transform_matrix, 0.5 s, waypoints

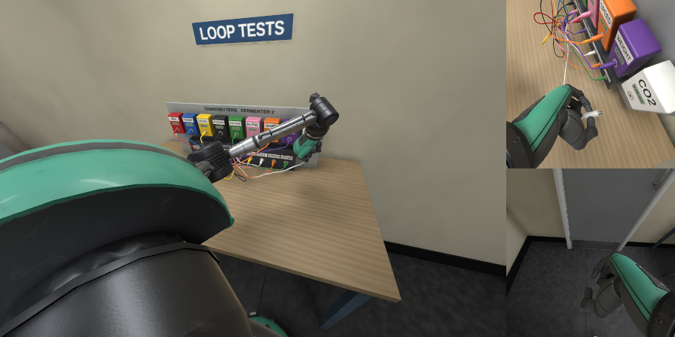R 421 -416 173, 37 27 -89, 25 -95 -18, 11, tips 18 29 107, 18 65 108, 7 44 74, -10 40 66, -22 39 59. L 577 361 175, 60 -14 -79, 51 -69 51, 1, tips 16 -35 106, 19 -56 109, 7 -45 62, -10 -43 56, -22 -42 51. Base. Head 52 37. Camera 87 68 559, 45 63 -64, 78 -62 -6
right matrix: 0.894 0.255 0.369 0.421 0.159 -0.949 0.270 -0.416 0.419 -0.183 -0.889 0.173; gripper: 0.011; thumb: 0.018 0.029 0.107; index: 0.018 0.065 0.108; middle: 0.007 0.044 0.074; ring: -0.010 0.040 0.066; little: -0.022 0.039 0.059
left matrix: 0.618 0.510 0.598 0.577 0.708 -0.692 -0.142 0.361 0.342 0.512 -0.788 0.175; gripper: 0.001; thumb: 0.016 -0.035 0.106; index: 0.019 -0.056 0.109; middle: 0.007 -0.045 0.062; ring: -0.010 -0.043 0.056; little: -0.022 -0.042 0.051
base: 0.000 0.000 0.000
head: 0.901 0.643

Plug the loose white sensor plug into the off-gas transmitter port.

right matrix: 0.894 0.255 0.369 0.421 0.159 -0.949 0.271 -0.416 0.419 -0.183 -0.889 0.173; index: 0.018 0.064 0.108; middle: 0.007 0.044 0.073; little: -0.021 0.039 0.059
left matrix: 0.608 0.525 0.595 0.586 0.715 -0.687 -0.125 0.372 0.344 0.502 -0.794 0.177; gripper: 0.000; thumb: 0.018 -0.044 0.102; index: 0.020 -0.047 0.103; middle: 0.007 -0.044 0.062
head: 0.899 0.643
